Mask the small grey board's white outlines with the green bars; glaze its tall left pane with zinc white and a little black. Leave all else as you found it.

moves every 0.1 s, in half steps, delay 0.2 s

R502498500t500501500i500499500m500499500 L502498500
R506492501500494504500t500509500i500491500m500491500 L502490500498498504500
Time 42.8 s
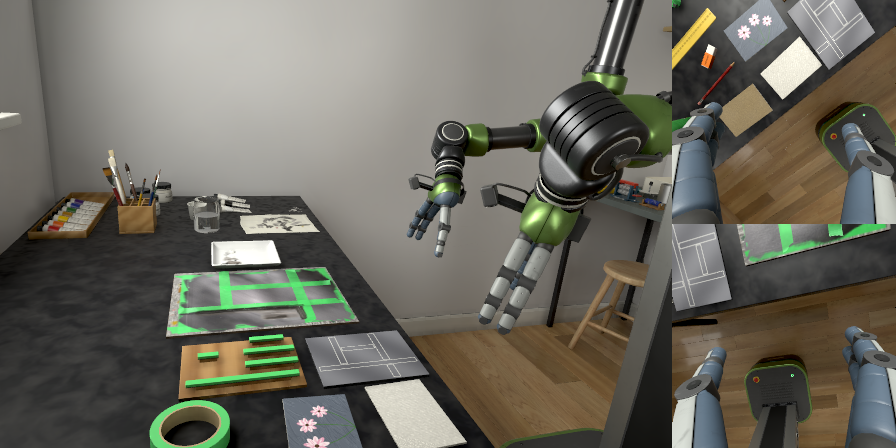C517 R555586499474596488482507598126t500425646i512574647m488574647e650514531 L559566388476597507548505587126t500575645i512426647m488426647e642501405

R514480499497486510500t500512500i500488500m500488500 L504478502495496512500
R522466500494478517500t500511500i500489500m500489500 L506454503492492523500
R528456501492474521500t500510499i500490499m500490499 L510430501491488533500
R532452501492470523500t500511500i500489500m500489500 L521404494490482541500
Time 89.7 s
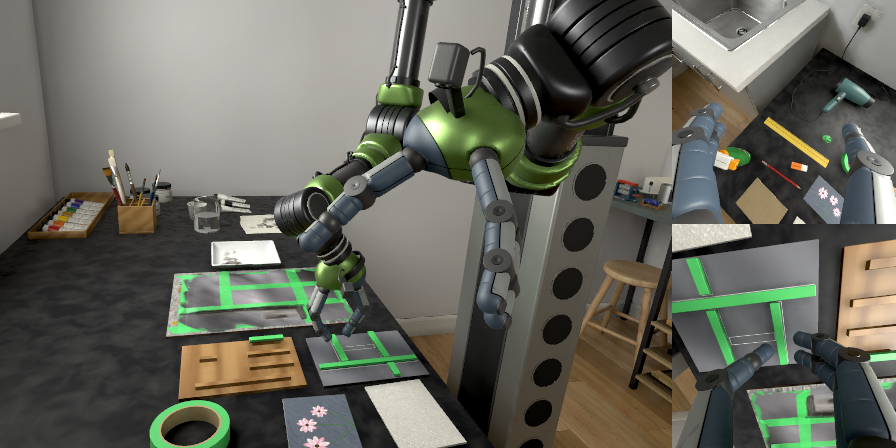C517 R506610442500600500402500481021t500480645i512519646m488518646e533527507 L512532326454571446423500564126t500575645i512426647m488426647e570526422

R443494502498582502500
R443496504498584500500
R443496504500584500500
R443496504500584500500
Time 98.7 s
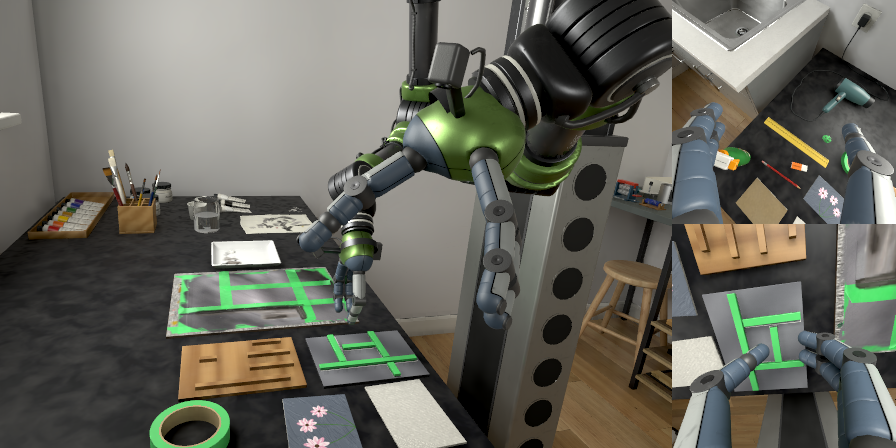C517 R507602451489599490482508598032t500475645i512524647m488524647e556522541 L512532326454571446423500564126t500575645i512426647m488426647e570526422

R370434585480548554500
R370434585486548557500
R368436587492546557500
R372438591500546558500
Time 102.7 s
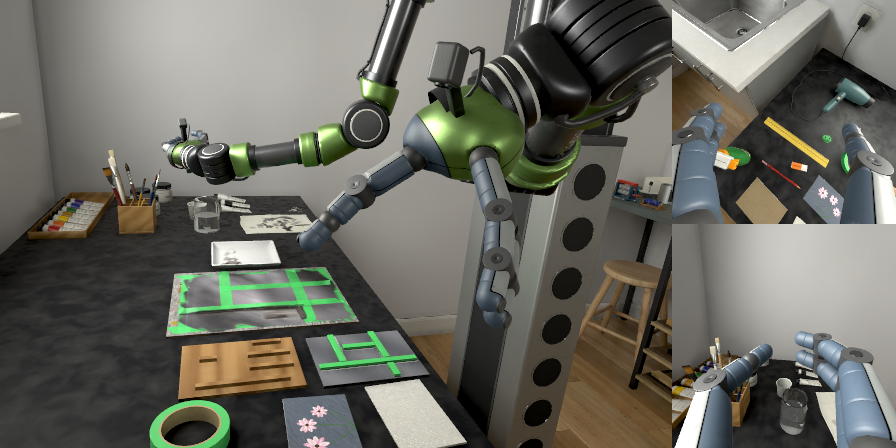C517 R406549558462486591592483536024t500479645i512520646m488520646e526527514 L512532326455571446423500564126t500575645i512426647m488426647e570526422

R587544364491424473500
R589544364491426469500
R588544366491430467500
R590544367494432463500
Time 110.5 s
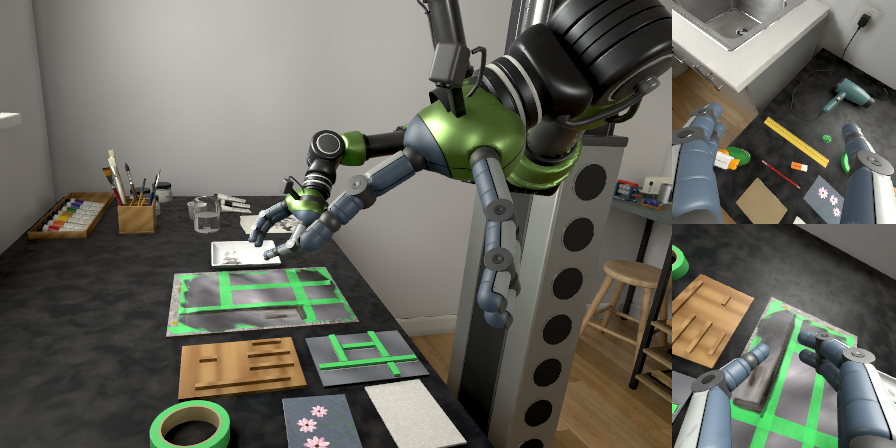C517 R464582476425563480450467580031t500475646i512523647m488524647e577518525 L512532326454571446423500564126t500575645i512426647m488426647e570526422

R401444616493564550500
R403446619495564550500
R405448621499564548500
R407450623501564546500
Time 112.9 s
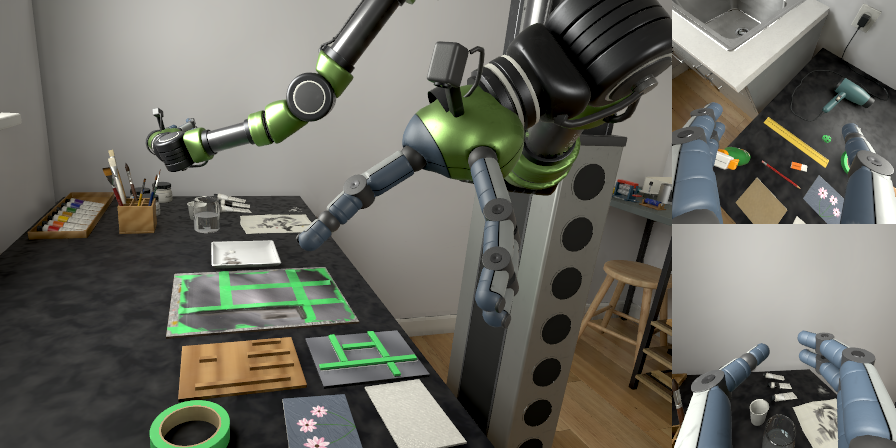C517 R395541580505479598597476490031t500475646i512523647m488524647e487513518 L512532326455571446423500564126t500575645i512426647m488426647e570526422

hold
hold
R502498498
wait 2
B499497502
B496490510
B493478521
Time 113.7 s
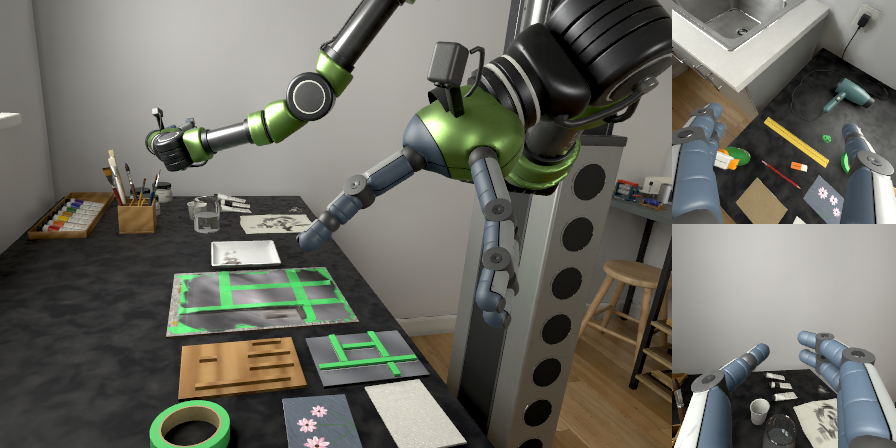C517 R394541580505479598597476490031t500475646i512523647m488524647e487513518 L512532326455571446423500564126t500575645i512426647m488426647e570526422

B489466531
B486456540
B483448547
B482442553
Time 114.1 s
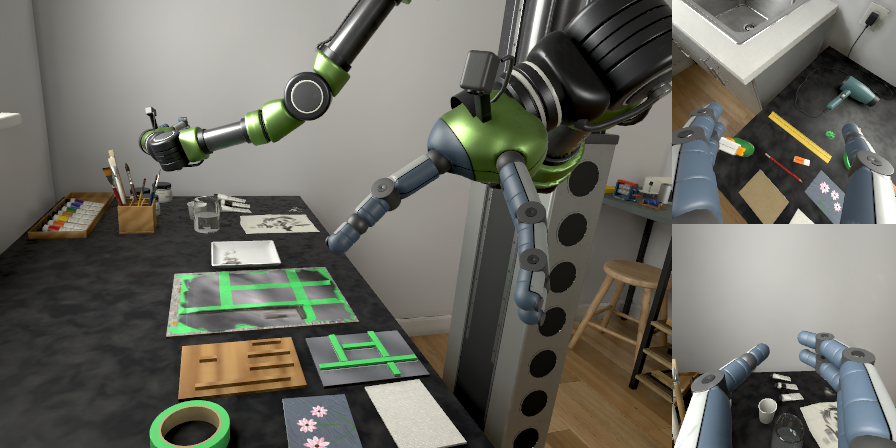C517 R388541577498479598597476497031t500475646i512523647m488524647e484513524 L522533332458571443419500559126t500575645i512426647m488426647e575526436

B481438557
R501498498 B481437559
B481438557
B482442554
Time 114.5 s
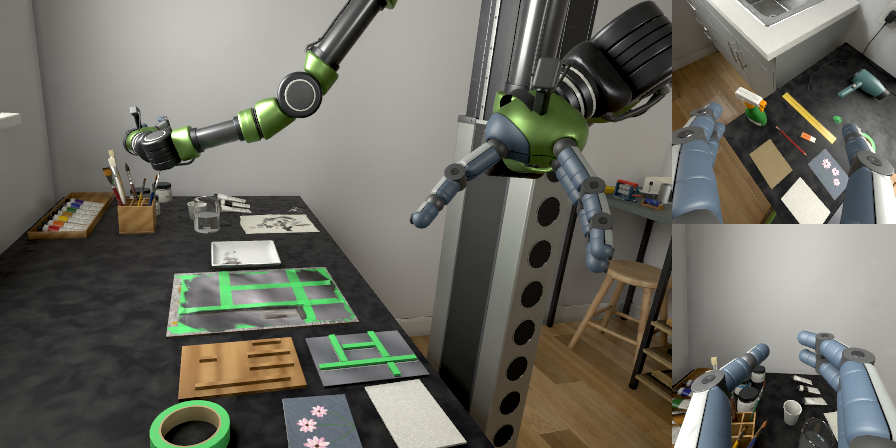C517 R372541574482479596596477513031t500475646i512523647m488524647e475513536 L545532354468571437411500545126t500575645i512426647m488426647e580526464

B484447549
B486454543
B488464534
B492475524
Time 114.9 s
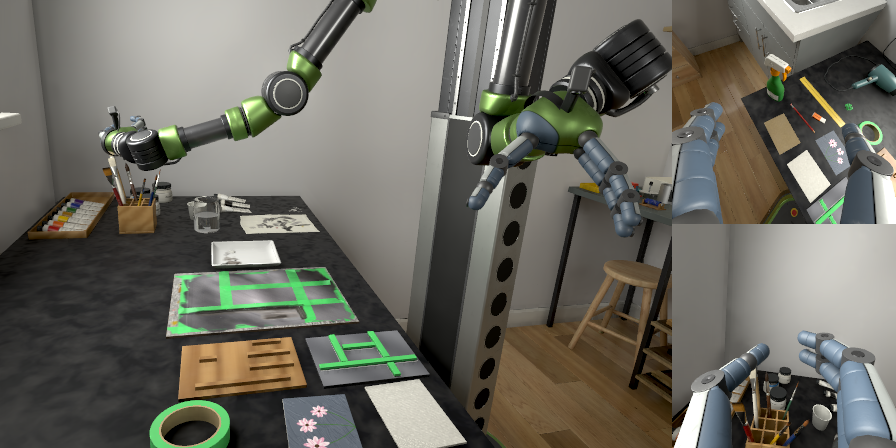C517 R358542568468479592593476527031t500475646i512523647m488524647e466513545 L562532376478571433405500531126t500575645i512426647m488426647e580526489

B496487512
hold
hold
hold
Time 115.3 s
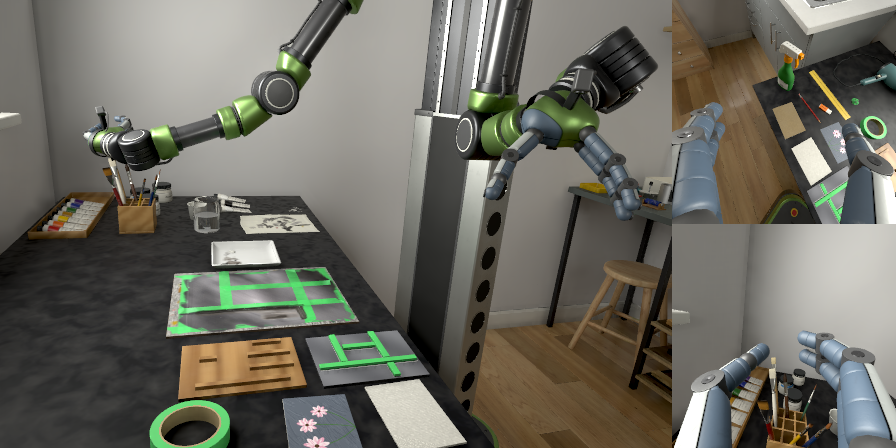C517 R352542564462479590591476533031t500475646i512523647m488524647e463513548 L568532386482571431403500525126t500575645i512426647m488426647e579526496

hold
hold
hold
hold
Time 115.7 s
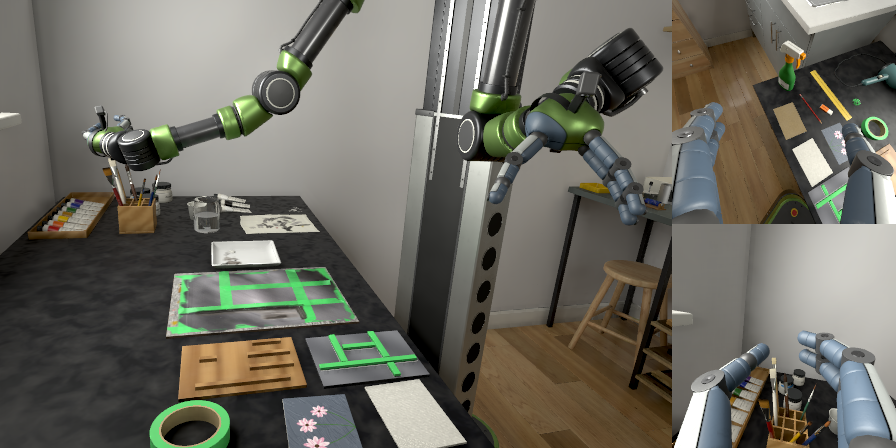C517 R353541563462479590591476533031t500475646i512523647m488524647e464513548 L568533384482571432403500525126t500575645i512426647m488426647e579526496

hold
hold
hold
hold
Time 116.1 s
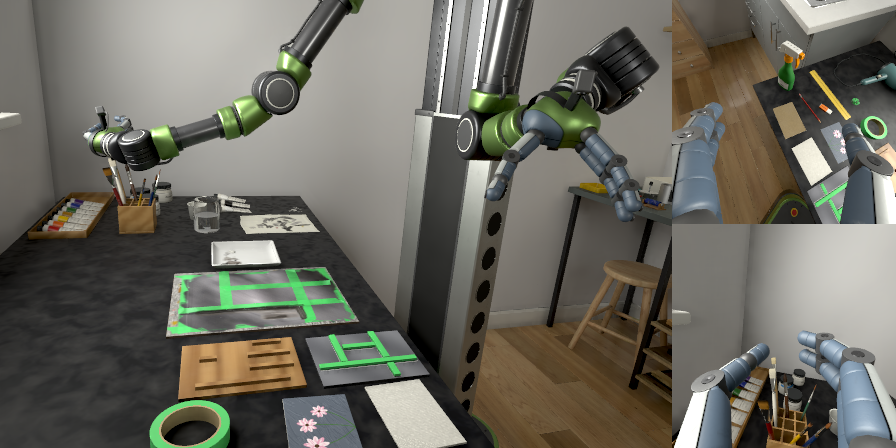C517 R353541564462479590591476533031t500475646i512523647m488524647e463513548 L568532385482571432403500525126t500575645i512426647m488426647e579526497

hold
hold
R502500501 L502502501
R502508501e498508499 L502510501e501510498
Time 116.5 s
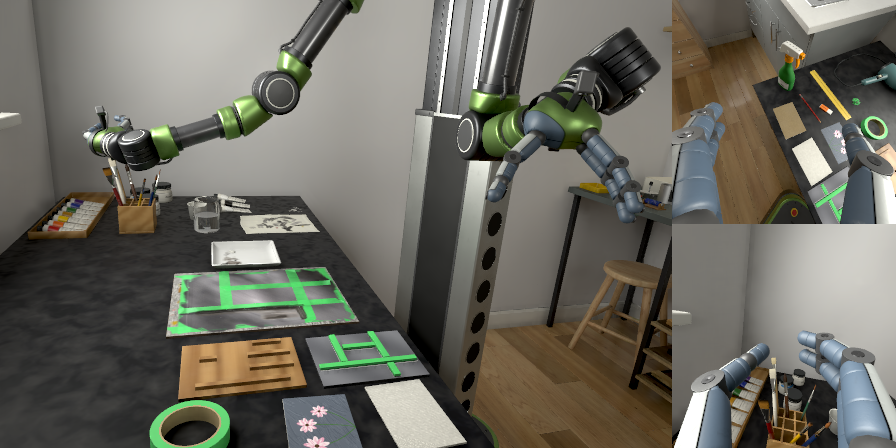C517 R353541564462479590591476533031t500475646i512523647m488524647e464513548 L568532385482571432403500525126t500575645i512426647m488426647e579526496

R503520499e498520499 L502522501e501522498
R502534501e498536499 L502534501e501538498
R502546501e498546499 L502546501e501548498
R502558501e494550499 L502558501e499554502
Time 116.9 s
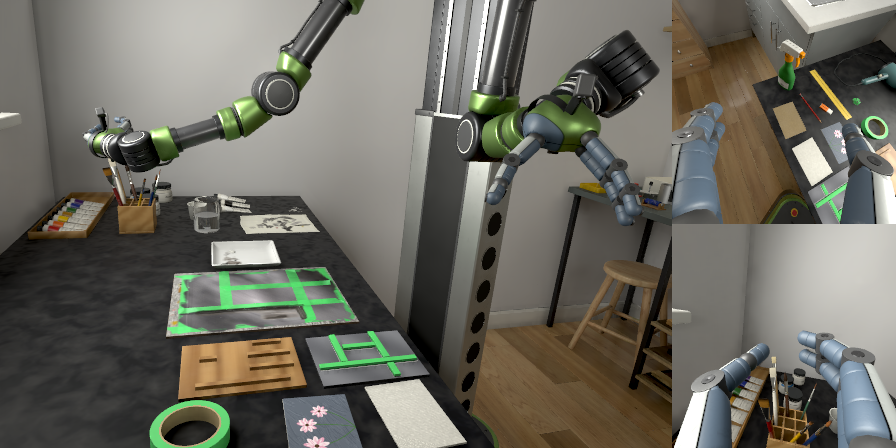C517 R353544564462479590591476533031t500475646i512523647m488524647e463516548 L568535385482571432403500525126t500575645i512426647m488426647e579529497

R502566501e490550496 L502568501e500556504
R502562501e492552498 L502564501e501556503
R502558501e497554498 L502560501e500556500
R502554501e498556499 L503554499e501556498
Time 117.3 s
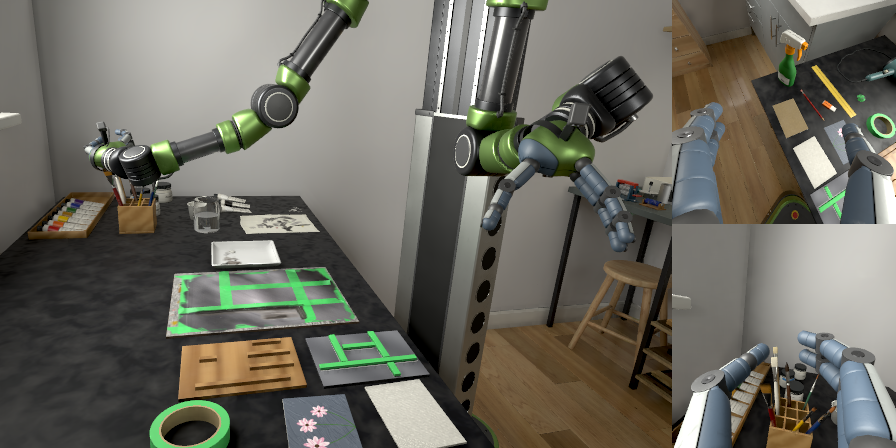C517 R353553564462479590591476533031t500475646i512523647m488524647e462524547 L568544385482571432403500525126t500575645i512426647m488426647e579538497

R503554502e498554499 L504554500e501556498
R503554502e497552498 L503556502e500554500
R502552501e498552499 L502554501e500554500
R502552501e498552499 L502554501e500554500
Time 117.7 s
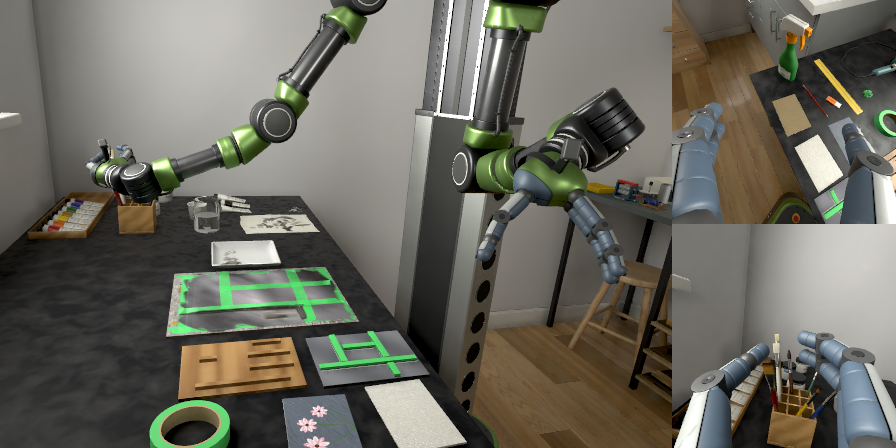C517 R353563564462479590591476533031t500475646i512523647m488524647e462533547 L568554385482571432403500525126t500575645i512426647m488426647e579547497

R502550501e498554499 L502550501e501554498
R503550499e498554499 L502552501e501554498
R503552499e498554499 L502552501e501554498
R503554499e498554499 L502554501e501556498
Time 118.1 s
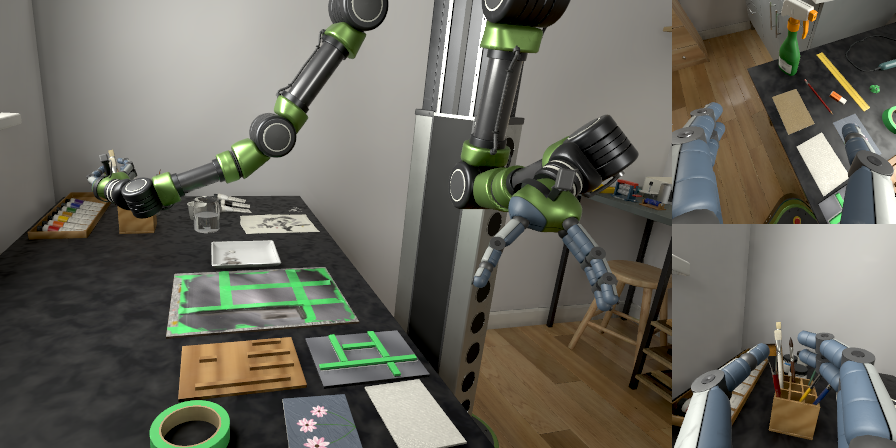C517 R353572564462479590591476533031t500475646i512523647m488524647e462542547 L568563385482571432403500525126t500575645i512426647m488426647e579556497

R502554501e498554499 L502556501e501556498
R502552501e498554499 L502554501e501556498
R502550501e500554500 L502552501e501556498
R502552501e500554500 L502552501e501556498
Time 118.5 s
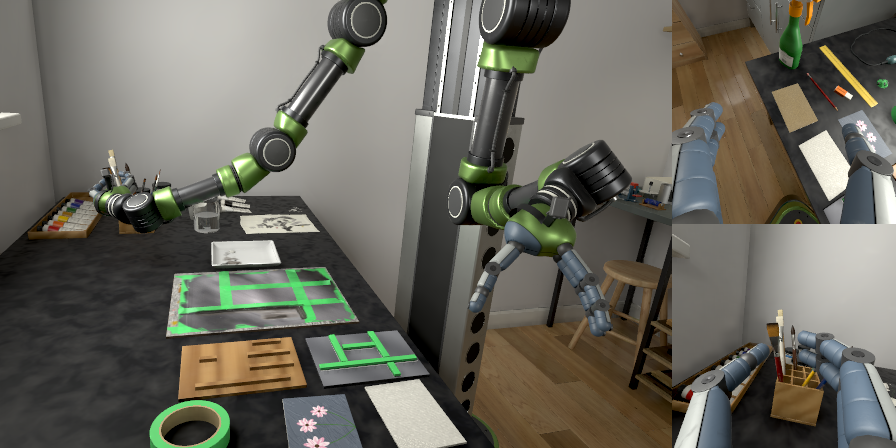C517 R353581564462479590591476533031t500475646i512523647m488524647e462551547 L568572385482571432403500525126t500575645i512426647m488426647e579565497

R502548501e502558501 L502548501e500556496
R502540501e506558501 L503540499e501554494
R502526501e506542501 L503528499e501540494
hold
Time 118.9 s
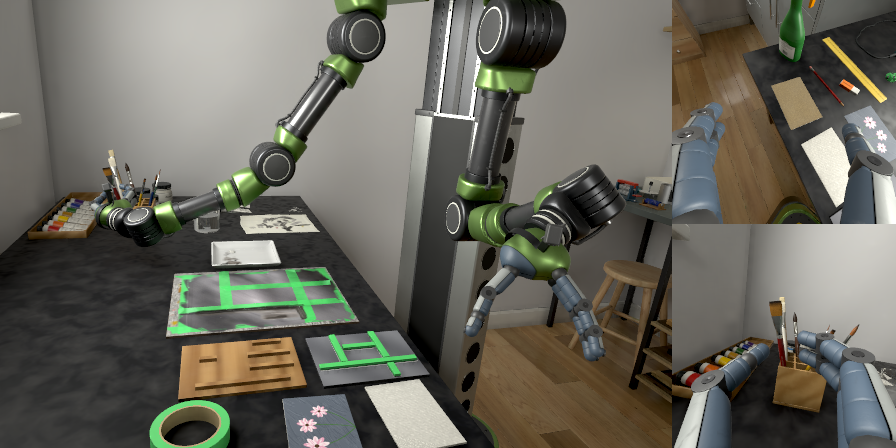C517 R353589564462479590591476533031t500475646i512523647m488524647e463561547 L568580385482571432403500525126t500575645i512426647m488426647e579574497

hold
hold
R497504512
R491506527
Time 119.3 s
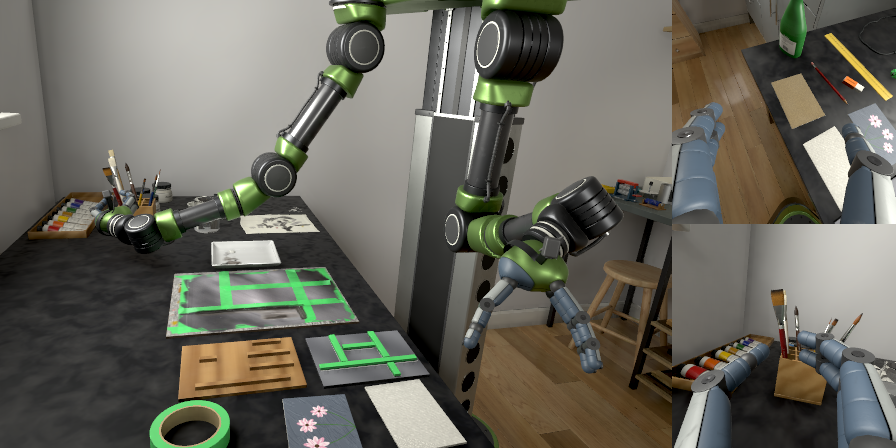C517 R353592564462479590591476533031t500475646i512523647m488524647e464564548 L568583385482571432403500525126t500575645i512426647m488426647e579577496

R484510542
R479514553501502498500
R476512558
R474508562
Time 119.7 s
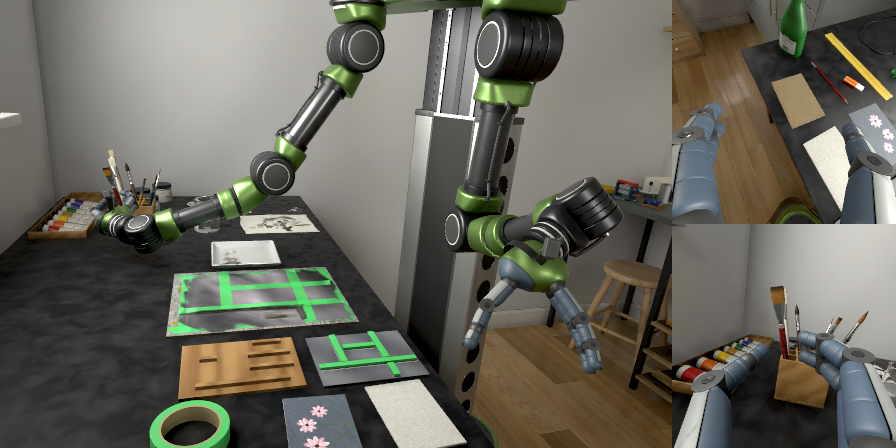C517 R351593568462479590592476533031t500475646i512523647m488524647e461562549 L568583385482571432403500525126t500575645i512426647m488426647e579577496

R477502561
R479496557
R482494548
R487492537
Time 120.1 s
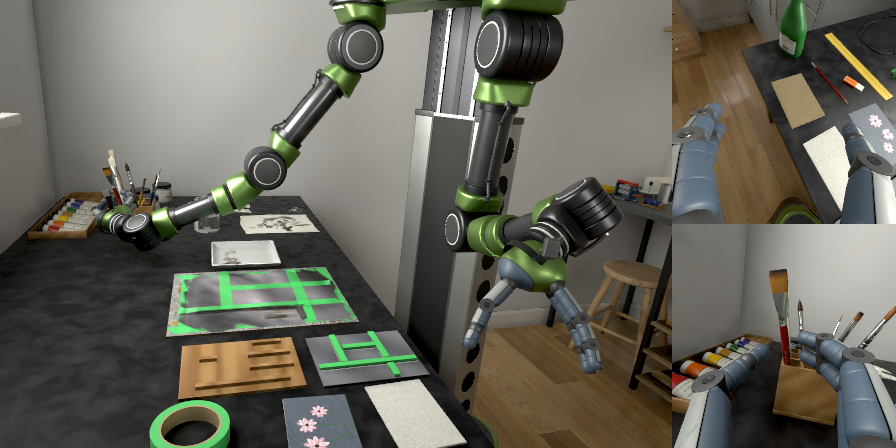C517 R347594578463479590592476532031t500475646i512523647m488524647e456560552 L568583385482571432403500525126t500575645i512426647m488426647e579577496

hold
R498496511 L502500501
hold
hold
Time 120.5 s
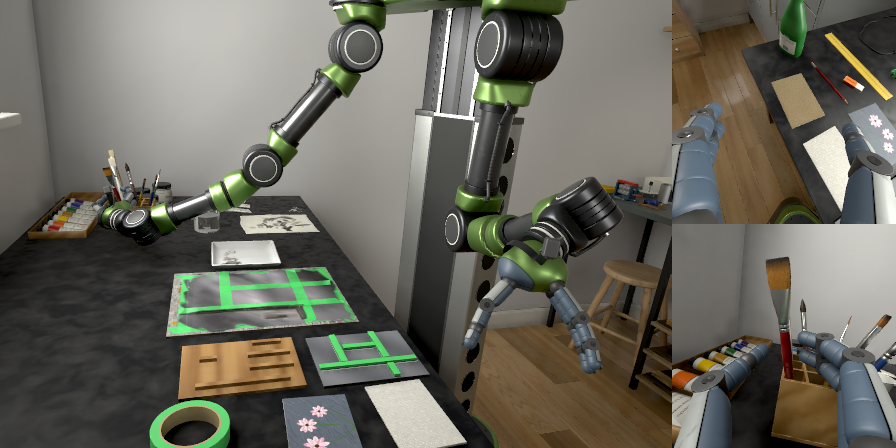C517 R344594583463479590592476532031t500475646i512523647m488524647e455559554 L568583385482571432403500525126t500575645i512426647m488426647e579577496

hold
Rt500505500i500495500m500495500
Ri500494500m500494500
Rt500505500i500494500
Rt500505500i500494500m500494500
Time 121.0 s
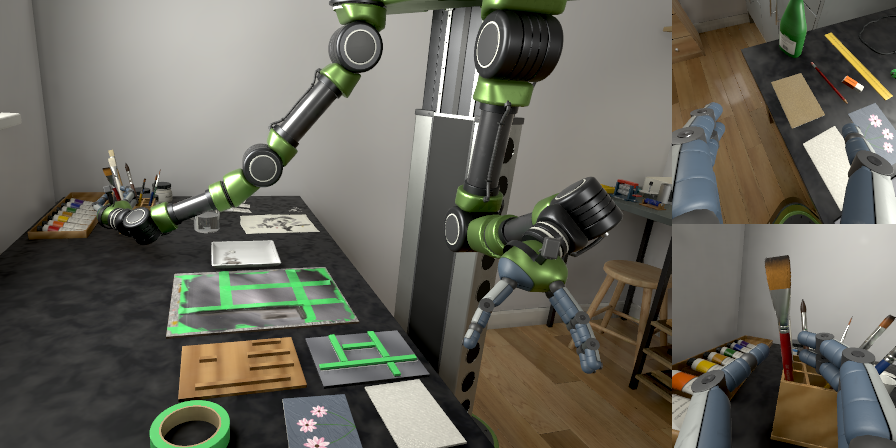C517 R344594584463479590592476532028t500477646i512522647m488522647e455559554 L568583385482571432403500525126t500575645i512426647m488426647e579577497

Rt500505500i500494500m500494500
Rt500505500i500494500m500494500
Rt500505500i500494500m500494500
Rt500505500i500499499m500493499
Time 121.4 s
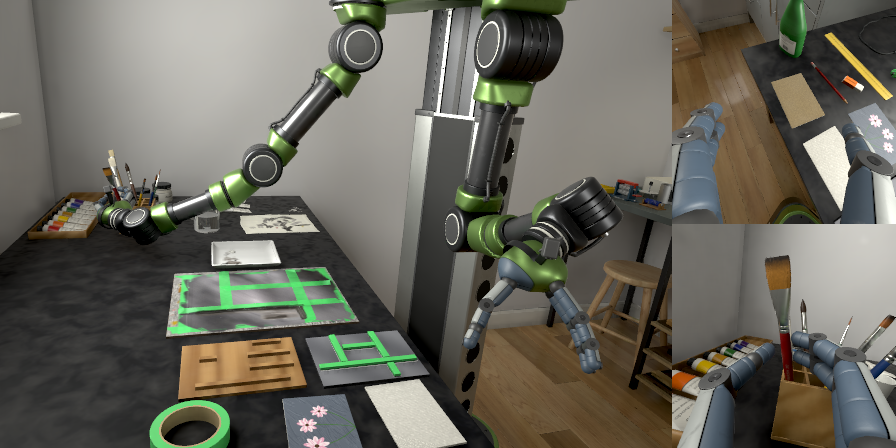C517 R344594584463479590592476532015t500483646i512515647m488516647e455559554 L568583385482571432403500525126t500575645i512426647m488426647e579577497

Rt500505500m500499499
Rt500503498i500495498m500496498
Rt500509495i500490497m500491496
Rt500514493i500485495m500485494
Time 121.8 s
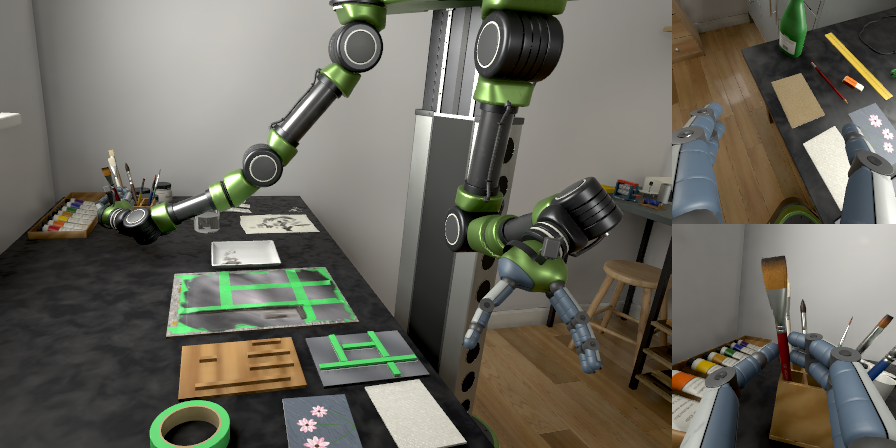C517 R344594584463479590592476532009t500487646i512513647m488513647e455559554 L568583385482571432403500525126t500575645i512426647m488426647e579577496

R503494499t500516492i500485494m500485493
R502480497m500486494
R499462495
R498436492t500515493
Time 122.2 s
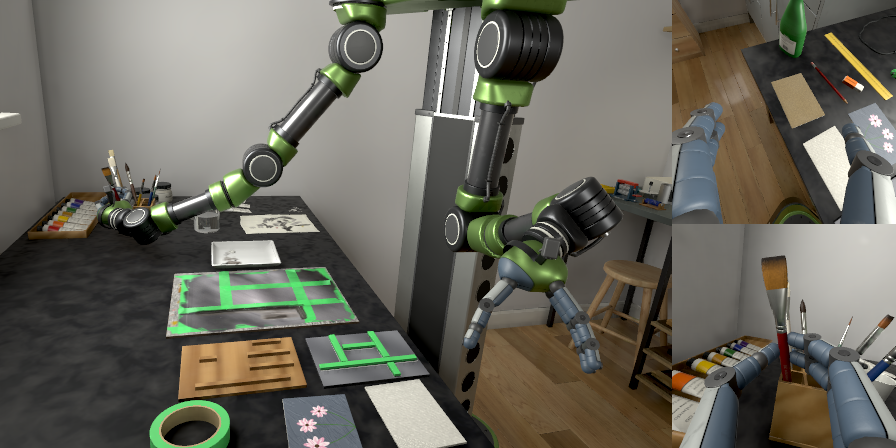C517 R344593584463479590592476532006t500488645i512511647m488511646e456560554 L568583385482571432403500525126t500575645i512426647m488426647e579577496

R496410488
R495386485
R497372482499500502500
R514384478485500512500
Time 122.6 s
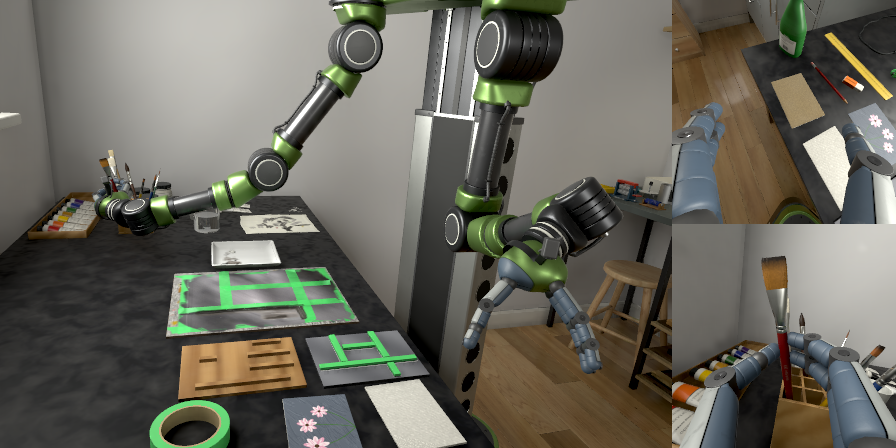C517 R343583582463479591592476532006t500488644i512511647m488511646e461563555 L568583385482571432403500525126t500575645i512426647m488426647e579577497

R536410473469500523500
R556446473452500536500
R569474475441500543500
R575490478433500548500
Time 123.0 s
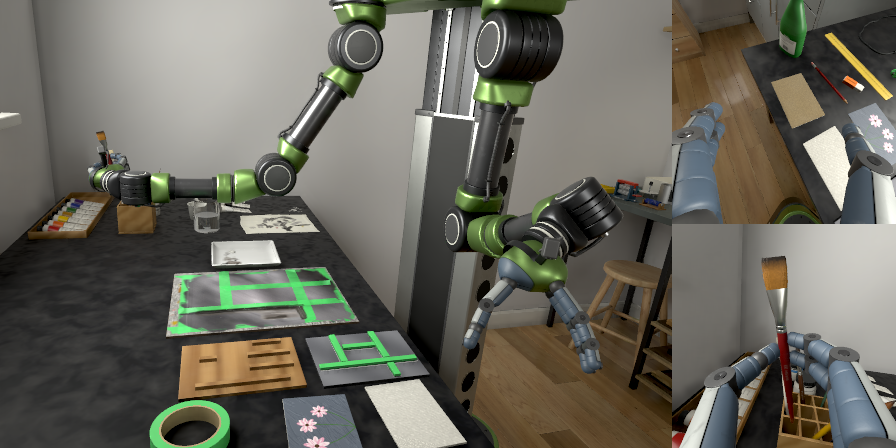C517 R346566578464486592593486534006t500488644i512511647m488511646e467567554 L568583385482571432403500525126t500575645i512426647m488426647e579577497

R575498478430502549500
R574500479428502549500
R574502479429500548500
R575504480427500547500
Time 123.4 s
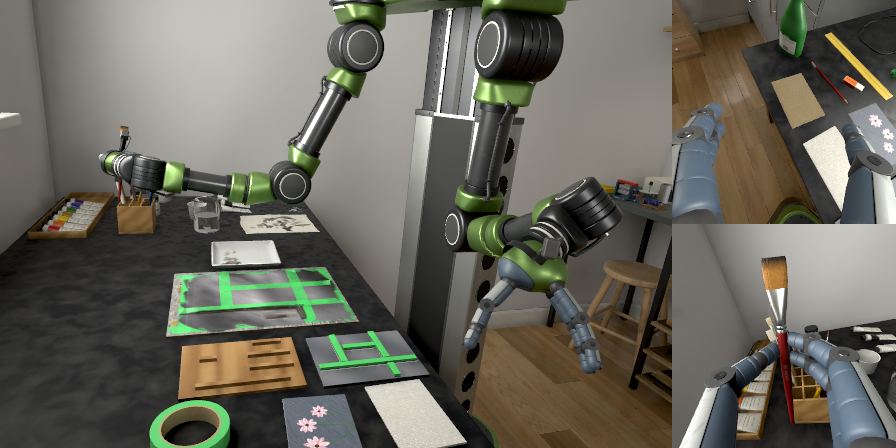C517 R357565574464512593592523532006t500488644i512511647m488511646e477571555 L568583385482571432403500525126t500575645i512426647m488426647e579577497

R578508480427500547500
R580512481426502544500
R580518481425502543500
R580524481424504540500
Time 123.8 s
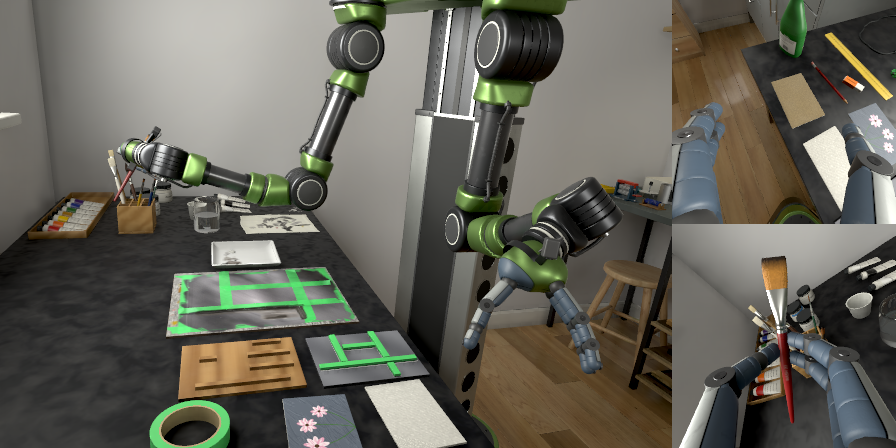C517 R369566571457539582581557515006t500488644i512511647m488511646e488575557 L568583385482571432403500525126t500575645i512426647m488426647e579577496

R580532481422504539500
R581538482421506536500
R581544482421508534500
R584548481420512531500
